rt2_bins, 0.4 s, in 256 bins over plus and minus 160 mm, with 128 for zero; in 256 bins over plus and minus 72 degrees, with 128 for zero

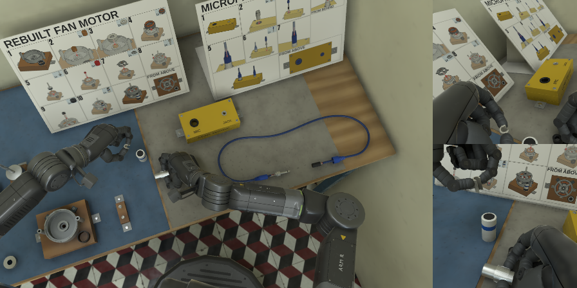R 439 181 803, -15 53 -83, 91 41 10, 6, tips 18 32 106, 18 61 108, 6 44 68, -10 40 60, -21 40 54. L 483 274 887, 15 -46 -87, -93 24 -29, 2, tips 18 -34 106, 19 -57 108, 6 -45 62, -10 -42 56, -22 -42 51. Base. Camera 200 4 1876, 31 4 -95, 14 -99 0

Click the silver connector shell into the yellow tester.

0 129 128 151 127 127 128 255 130 139 122 130 118 121 128 129 126 128 129 127 128 129 126 128 128 128 128 128 128 255 128 128 128 128 128 128 128 128 128 128 128 128 128 128 128 128 128 128
